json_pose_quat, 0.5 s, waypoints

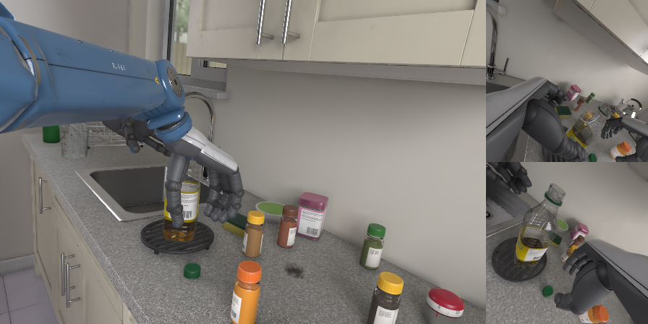R 524 236 142, 0 0 -100, 70 72 0, 60, tips 21 26 177, 30 107 178, 6 107 178, -18 108 173, -39 111 155. L 382 447 231, 65 -61 -45, -69 -73 1, 125, tips 21 6 177, 30 -140 178, 6 -140 178, -17 -140 173, -39 -140 150. Camera 615 -389 414, -1 97 -23, 99 4 12
{"right": {"position": [0.524, 0.236, 0.142], "rotation": [0.002, -0.377, -0.926, 0.000], "gripper": 0.060, "thumb": [0.021, 0.026, 0.177], "index": [0.030, 0.107, 0.178], "middle": [0.006, 0.107, 0.178], "ring": [-0.018, 0.108, 0.173], "little": [-0.039, 0.111, 0.155]}, "left": {"position": [0.382, 0.447, 0.231], "rotation": [0.196, 0.792, -0.312, 0.487], "gripper": 0.125, "thumb": [0.021, 0.006, 0.177], "index": [0.030, -0.140, 0.178], "middle": [0.006, -0.140, 0.178], "ring": [-0.017, -0.140, 0.173], "little": [-0.039, -0.140, 0.150]}}

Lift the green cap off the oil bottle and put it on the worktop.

{"right": {"position": [0.523, 0.237, 0.142], "rotation": [0.000, -0.370, -0.929, -0.002], "gripper": 0.061, "ring": [-0.018, 0.107, 0.173]}, "left": {"position": [0.381, 0.450, 0.230], "rotation": [0.197, 0.791, -0.314, 0.487], "middle": [0.006, -0.141, 0.178]}}
